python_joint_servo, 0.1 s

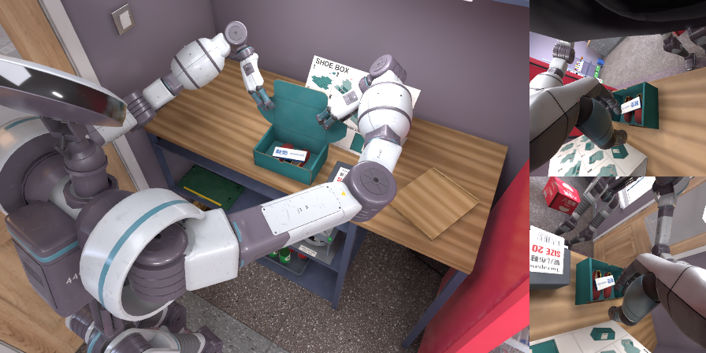R joints 92 30 -68 56 117 -98 -130, 816 -155 1060, 21 38 -90, -86 51 1, 38, tips 21 29 153, 30 87 155, 6 88 154. L joints 74 27 -38 75 95 -98 -104, 779 112 1060, 30 -31 -90, 70 72 -2, 38, tips 21 -29 153, 30 -87 154, 6 -87 155. Torso joints 524. Base. Camera -82 -587 1953, 49 42 -77, 60 -80 -6
right.servo_j([1.611, 0.525, -1.194, 0.982, 2.034, -1.717, -2.263])
right.gripper.move(0.038)
right.move_thumb(0.021, 0.029, 0.153)
right.move_index(0.030, 0.087, 0.155)
right.move_middle(0.006, 0.088, 0.154)
left.servo_j([1.290, 0.480, -0.665, 1.317, 1.651, -1.706, -1.817])
left.gripper.move(0.038)
left.move_thumb(0.021, -0.029, 0.153)
left.move_index(0.030, -0.087, 0.154)
left.move_middle(0.006, -0.087, 0.155)
torso.move(0.524)
base.move(0.000, 0.000, 0.000)

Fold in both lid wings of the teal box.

right.servo_j([1.579, 0.580, -1.171, 1.097, 2.026, -1.589, -2.103])
right.move_middle(0.006, 0.087, 0.154)
left.servo_j([1.248, 0.500, -0.648, 1.403, 1.599, -1.608, -1.669])
left.move_thumb(0.021, -0.029, 0.154)
left.move_index(0.030, -0.087, 0.155)
left.move_middle(0.006, -0.087, 0.154)
